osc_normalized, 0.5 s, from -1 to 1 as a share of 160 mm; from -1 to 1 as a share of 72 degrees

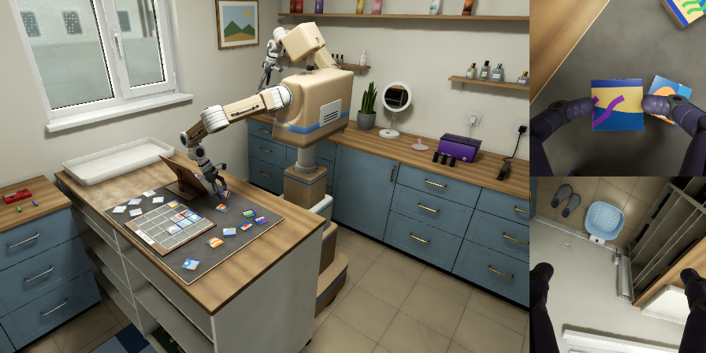R 439 -134 1247, 27 11 -96, -39 92 0, 126, tips 0 -74 146, 0 74 147. L 111 506 900, -37 -30 -88, -62 78 0, 43, tips 0 30 130, 0 -29 131. Base. Camera -882 1332 1675, 59 -66 -47, -75 -67 0

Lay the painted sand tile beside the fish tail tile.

[0.000, 0.000, 0.000, 0.000, 0.000, 0.000, -1.00, 0.000, 0.000, 0.000, 0.000, 0.000, 0.000, -0.461, 0.697, 0.003, 0.000, 0.004, -0.610, 0.56, 0.000, -0.014, -0.005, 0.000, 0.024, -0.012, 0.000, 0.000, 0.000]
